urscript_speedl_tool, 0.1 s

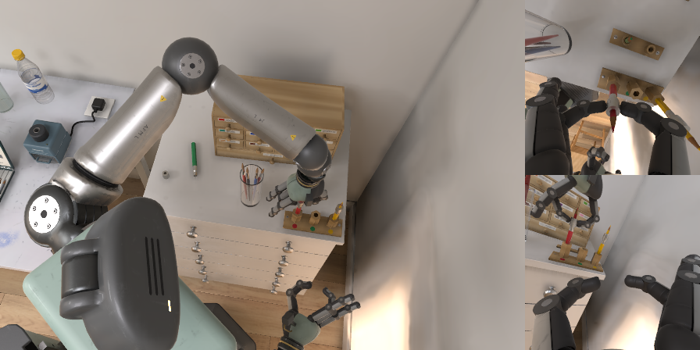R 194 1037 248, 45 -8 89, 75 -50 -43, 32, tips 0 -25 129, 23 99 132, 0 24 131, -23 101 131. L 154 1012 460, 0 100 0, 100 0 10, 16, tips 0 18 129, 23 -80 145, 0 -15 131, -23 -78 145. Base. Camera 1125, 5 88 47, 100 -5 0

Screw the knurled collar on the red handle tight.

speedl(in_tool([0.000, 0.000, 0.000, 0.00, 0.00, 0.00]), a=5) # right
rq_move(191) # right
set_thumb([0.000, 0.000, 0.000]) # right
set_index([0.000, 0.000, 0.000]) # right
set_middle([0.000, 0.000, 0.000]) # right
set_ring([0.000, 0.000, 0.000]) # right
speedl(in_tool([0.000, 0.000, 0.000, 0.02, 0.01, -1.29]), a=5) # left
rq_move(204) # left
set_thumb([0.000, 0.011, 0.000]) # left
set_index([0.000, -0.067, -0.041]) # left
set_middle([0.000, -0.015, 0.001]) # left
set_ring([0.000, -0.072, -0.041]) # left
set_base([0.000, 0.000, 0.00])
